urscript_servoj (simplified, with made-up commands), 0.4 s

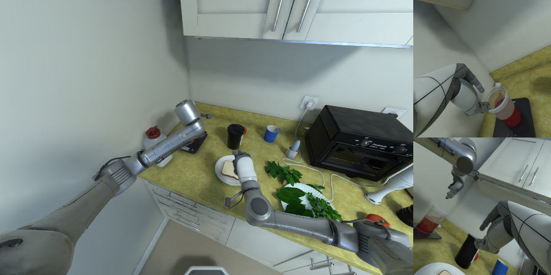R joints 23 45 -69 123 -61 -72 96, 544 -125 176, 84 8 -53, 53 5 85, 12, tips 15 31 134, 16 71 135, 7 47 80, -11 43 71. L joints 51 22 -44 99 -2 -87 61, 763 81 250, 41 7 -91, -90 -9 -42, 15, tips 15 -29 135, 16 -73 136, 7 -47 80, -11 -44 71. Torso joints 859. Base. Head 0 41. Camera 140 -1 655, 75 0 -66, 0 -100 0
right: servoj([0.3955, 0.7910, -1.2064, 2.1480, -1.0627, -1.2552, 1.6758])
right: rq_move(225)
right: set_thumb([0.015, 0.031, 0.134])
right: set_index([0.016, 0.071, 0.135])
right: set_middle([0.007, 0.047, 0.080])
right: set_ring([-0.011, 0.043, 0.071])
left: servoj([0.8919, 0.3916, -0.7710, 1.7210, -0.0336, -1.5110, 1.0710])
left: rq_move(218)
left: set_thumb([0.015, -0.029, 0.135])
left: set_index([0.016, -0.073, 0.136])
left: set_middle([0.007, -0.047, 0.080])
left: set_ring([-0.011, -0.044, 0.071])
set_torso([0.859])
set_base([0.000, 0.000, 0.0000])
set_head([0.0015, 0.7207])

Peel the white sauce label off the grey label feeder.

right: servoj([0.3959, 0.7901, -1.2064, 2.1463, -1.0623, -1.2553, 1.6759])
right: set_thumb([0.016, 0.030, 0.135])
right: set_index([0.017, 0.071, 0.136])
right: set_middle([0.007, 0.047, 0.081])
right: set_ring([-0.011, 0.043, 0.072])
left: servoj([0.7454, 0.4030, -0.8410, 2.0314, -0.1089, -1.6542, 1.0868])
left: set_thumb([0.015, -0.028, 0.134])
set_base([0.000, 0.000, -0.0001])
